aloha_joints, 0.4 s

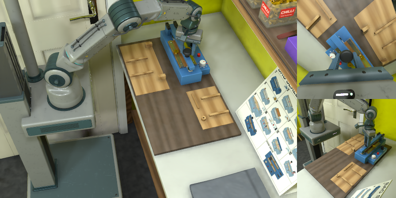R joints 14 41 39 86 -27 63 -32, 619 109 150, 0 0 -100, -89 45 0, 40. Torso joints 468. Camera 217 -1179 1383, 11 64 -76, 98 -17 0
[0.244, 0.718, 0.676, 1.502, -0.479, 1.093, -0.564, 0.36, 0.468]

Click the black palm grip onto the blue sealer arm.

[0.246, 0.716, 0.676, 1.505, -0.479, 1.092, -0.565, 0.55, 0.468]
